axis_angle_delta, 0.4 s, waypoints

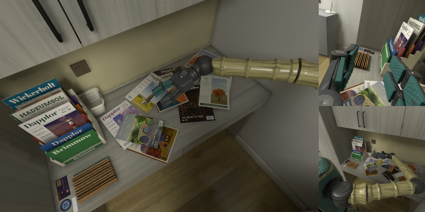R 744 -103 329, -8 97 -23, 100 7 -4, 55. Base. Camera 340 66 909, 52 -20 -83, -46 -89 -7

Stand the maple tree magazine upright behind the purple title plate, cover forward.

position: 5.5 -0.3 2.1; rotation: 0.24 -0.65 -0.72 23.7
base: 0.0 0.0 0.0
